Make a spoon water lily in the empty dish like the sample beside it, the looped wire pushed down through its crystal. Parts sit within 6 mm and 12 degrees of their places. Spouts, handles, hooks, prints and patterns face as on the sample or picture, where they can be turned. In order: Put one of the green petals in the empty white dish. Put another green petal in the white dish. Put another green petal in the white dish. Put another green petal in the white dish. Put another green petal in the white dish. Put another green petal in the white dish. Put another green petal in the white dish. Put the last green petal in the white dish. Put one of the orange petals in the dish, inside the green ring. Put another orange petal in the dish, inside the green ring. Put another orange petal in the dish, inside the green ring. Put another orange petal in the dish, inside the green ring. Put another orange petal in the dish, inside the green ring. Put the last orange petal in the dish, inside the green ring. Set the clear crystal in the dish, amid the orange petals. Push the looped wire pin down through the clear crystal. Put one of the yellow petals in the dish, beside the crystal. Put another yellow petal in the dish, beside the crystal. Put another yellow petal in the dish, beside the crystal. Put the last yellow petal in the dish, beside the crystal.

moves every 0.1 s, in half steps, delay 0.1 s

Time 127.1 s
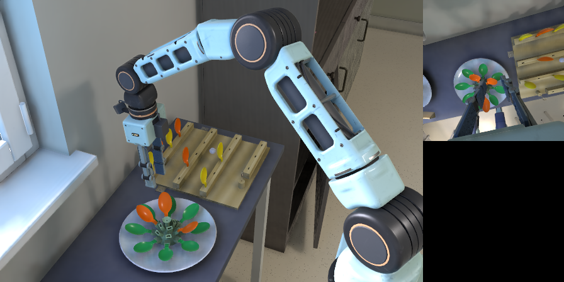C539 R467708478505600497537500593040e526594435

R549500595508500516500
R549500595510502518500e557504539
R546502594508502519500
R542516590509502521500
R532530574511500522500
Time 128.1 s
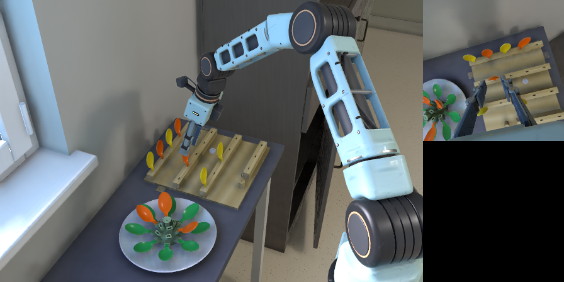C539 R485717515472595511538501593040e551600453

hold
hold
hold
hold
R498510501
R494520502
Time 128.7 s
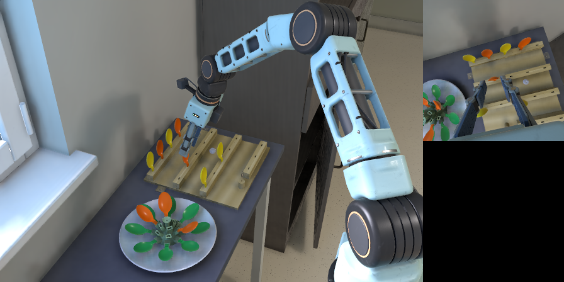C539 R484718515471595512538500592040e551600453

R493526504
R493526504
R495522504
R494520502
hold
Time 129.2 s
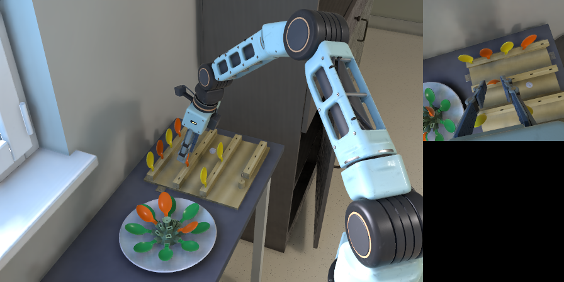C539 R483724516471595512538500592040e549604455

hold
hold
R500500500500500500489
hold
hold
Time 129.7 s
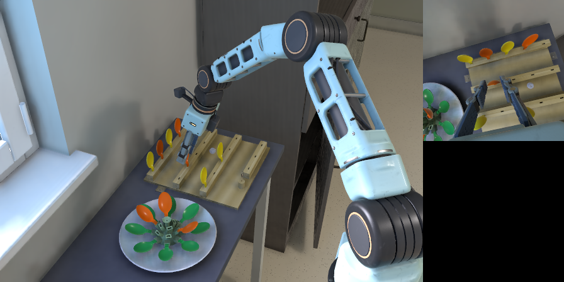C539 R482725516471595512538500592034e549605456

hold
hold
hold
hold
hold
R498482501
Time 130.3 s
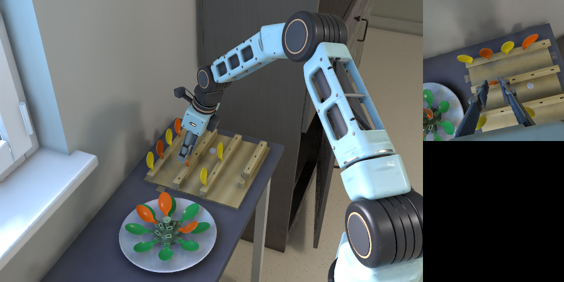C539 R482725516471595512538500592030e549605456

R498458501
R497432497498504501500
R498420491494512499500
R500428484489522499500
R501448476486528499500
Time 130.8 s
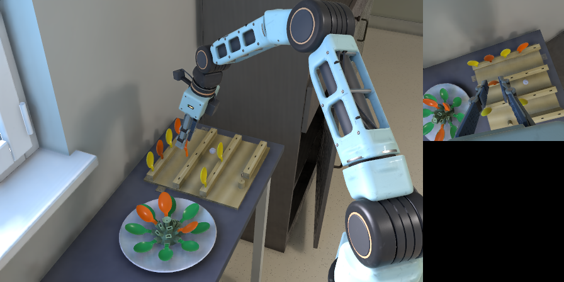C539 R482710515472595511544503590030e550598451

R503466472486532499500
R503478472486534499500
R503486472486534499500
R506490472485532497500
R506494469485532497500
